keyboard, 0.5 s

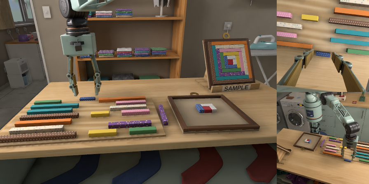R -235 312 743, 1 100 0, -100 1 -7, 80. Base. Camera 371, 0 40 92, 100 0 0

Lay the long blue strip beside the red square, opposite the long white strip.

> a1 f12 w1 e1
